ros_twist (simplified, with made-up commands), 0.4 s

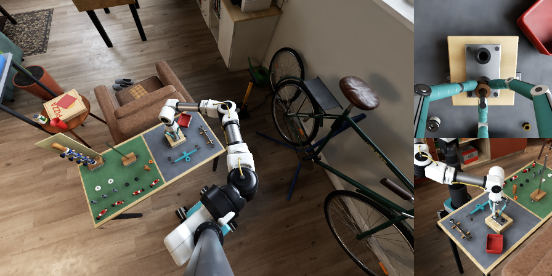R 586 -185 71, 0 0 -100, -61 -79 0, 21, tips 0 -17 200, 14 8 200, -15 8 200. Camera 37 -46 1166, 32 -26 -91, -63 -78 0

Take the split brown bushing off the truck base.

twist: {linear: {x: 0.000, y: 0.001, z: 0.046}, angular: {x: 0.00, y: 0.00, z: 0.00}}
gripper: {position: 0.005}
thumb: {thumb_x: 0.000, thumb_y: 0.007, thumb_z: -0.003}
index: {index_x: -0.011, index_y: -0.004, index_z: -0.004}
middle: {middle_x: 0.011, middle_y: -0.006, middle_z: -0.004}
